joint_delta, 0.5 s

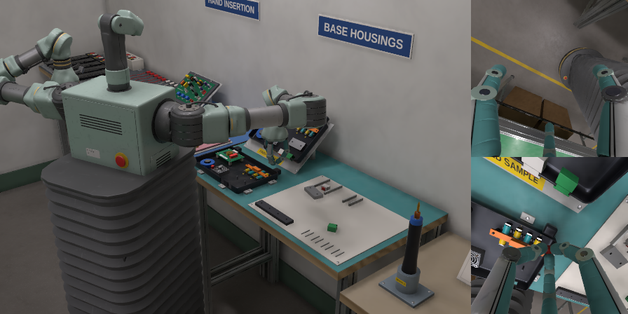R joints 88 45 -99 98 -122 95 -38, 510 -256 851, 0 -1 -100, -46 -89 0, 7, tips 0 -12 145, 9 5 144, -10 6 144. L joints 113 97 -79 138 -127 151 -72, 220 421 1041, 0 0 -100, 56 -83 0, 142, tips 0 82 147, 71 -41 147, -71 -41 147. Torso joints 330. Base. Camera -1076 -988 1711, 78 44 -44, 48 -88 -2

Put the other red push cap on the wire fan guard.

R477365527575458532720493t500505498i495497497m505497497 B500500500
